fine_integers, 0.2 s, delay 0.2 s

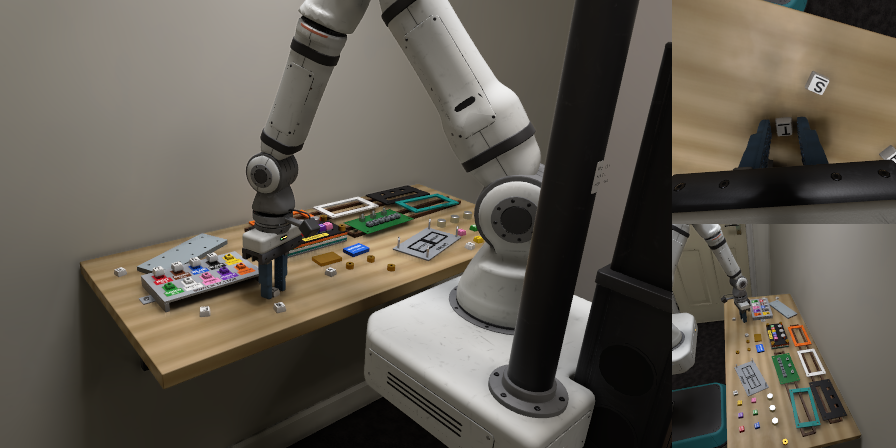R 416 187 14, 0 0 -100, -29 96 0, 28. Camera -328 664 498, 71 -59 -37, -63 -78 3
41614,18706,1448,-4680,31038,40,2785

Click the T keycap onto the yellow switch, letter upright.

41648,18705,1207,-4680,31032,40,0
